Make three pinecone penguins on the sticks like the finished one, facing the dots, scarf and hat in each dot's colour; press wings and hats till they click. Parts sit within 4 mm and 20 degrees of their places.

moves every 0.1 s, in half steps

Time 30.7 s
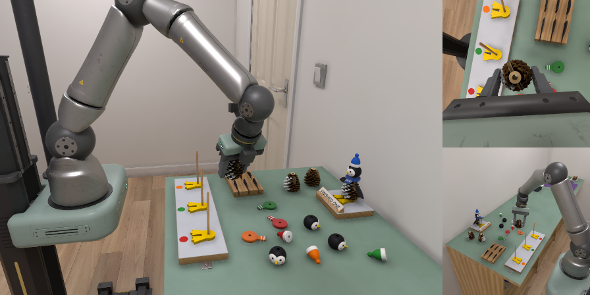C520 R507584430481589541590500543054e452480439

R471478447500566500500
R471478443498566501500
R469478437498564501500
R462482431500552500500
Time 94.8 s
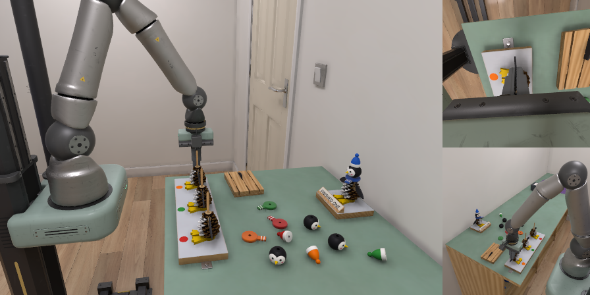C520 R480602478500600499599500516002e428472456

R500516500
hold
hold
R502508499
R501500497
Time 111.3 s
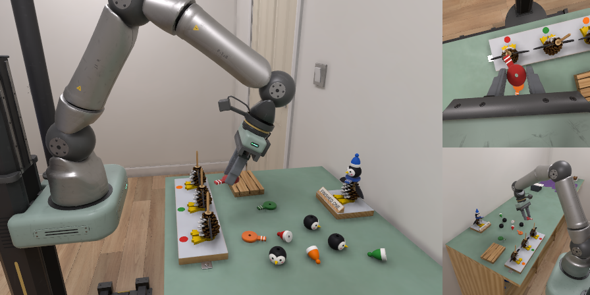C520 R503576407457590496491500600036e453481427

R431496471500450500500
R441512473501466502500
R461518484
R482520493
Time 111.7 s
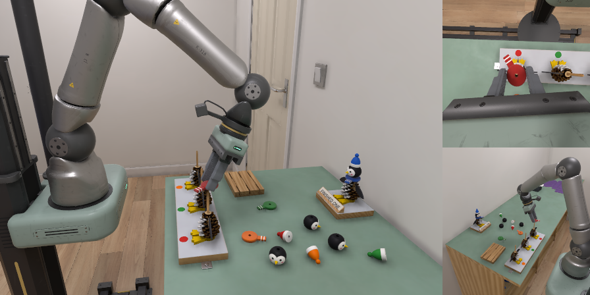C520 R492579403458590488471500596036e444476427

R492514497500500500500
R498508501
hold
hold
hold
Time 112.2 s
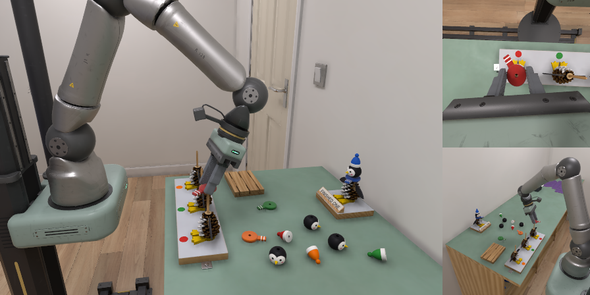C520 R491581403458590488471500596036e444476427

R502504499
R501508497499500498500
R499512498
R498514501
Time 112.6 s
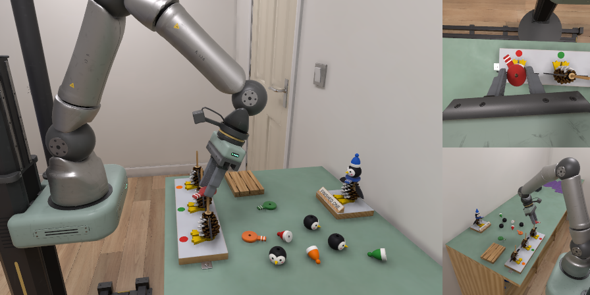C520 R491583402459590487471500596036e444476427

R500524500
R500536500
R500540500
R500538500
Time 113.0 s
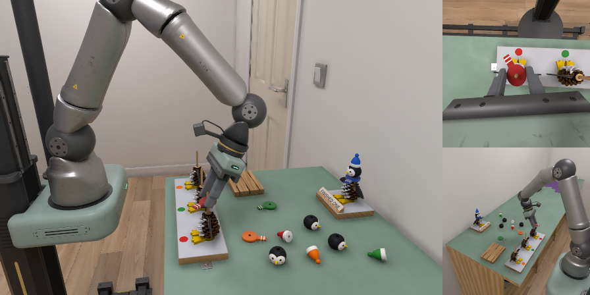C520 R491590402458590487471500596036e448478427

R500532500
R500524500
R500516500
R500510500
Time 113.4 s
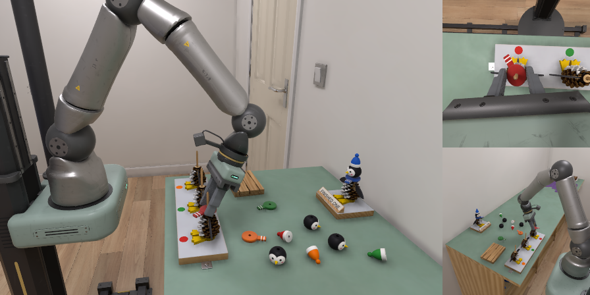C520 R491595402458590487471500596036e452480426

hold
hold
hold
R500500500500502500522
hold
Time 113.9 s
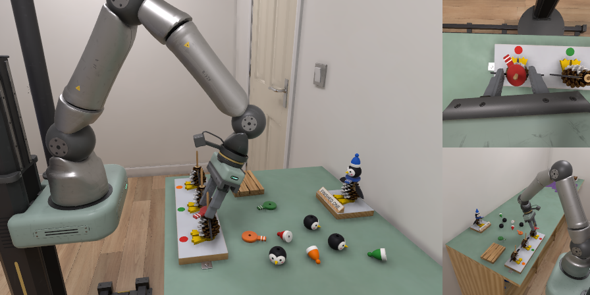C520 R491595402458590488472500596057e452480426

hold
hold
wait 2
R510482502500498500504
R526470504
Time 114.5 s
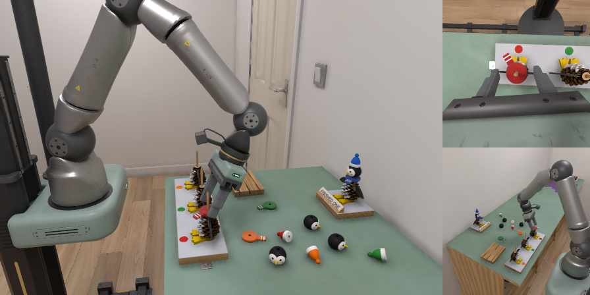C520 R492594403458590487471500596062e452480426

R557498511500490500500
R587536515500480500500
R595554519501478502500
R584550514500480500500
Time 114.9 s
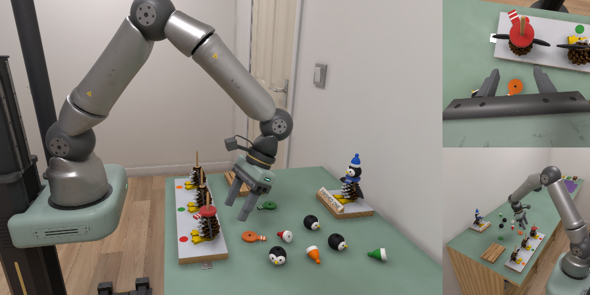C520 R511600406460590482459499591062e463488427

R561538511
R536524509499496498500
R516510502
R504502500500500500500
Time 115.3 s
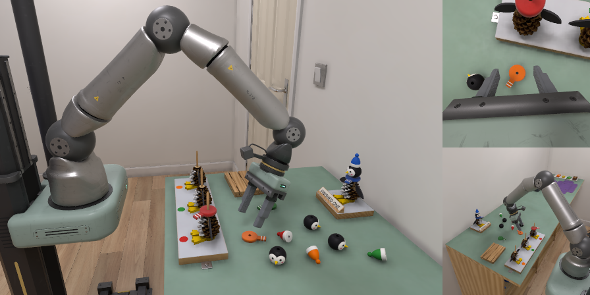C520 R518604407461590480455500590062e471495428

hold
hold
R500526500
R499550498
R499554498
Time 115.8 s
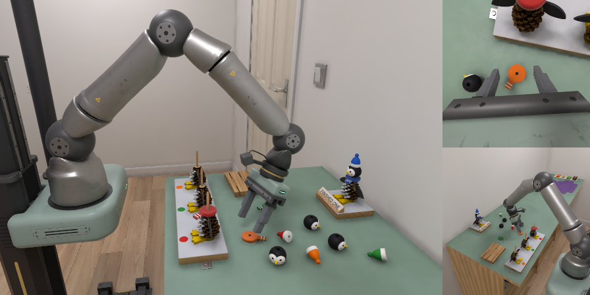C520 R518610407461590481456500590062e473498428

R500544500
R500534500
R500524500
R500510500
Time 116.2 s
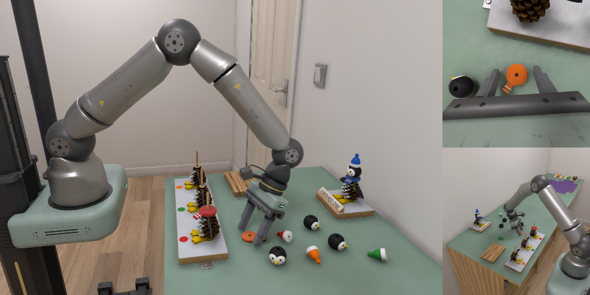C520 R518618407461590481456500590062e477502428

hold
R500500500
hold
R500500500500500500472
hold
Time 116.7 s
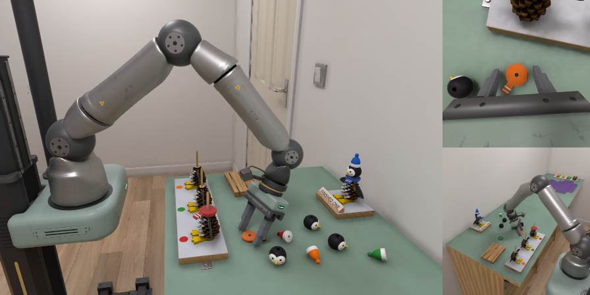C520 R518618407461590481456500590044e477502428

hold
hold
R499496503
R493474509500502500500
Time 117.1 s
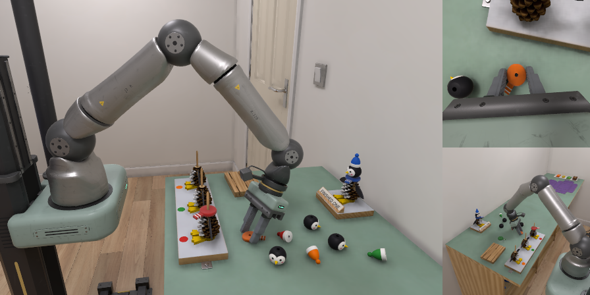C520 R518618407461590481456500590036e477502428

R487450521500506500500
R473440540500526500500
R463440557500548500500
R463446561500560500500
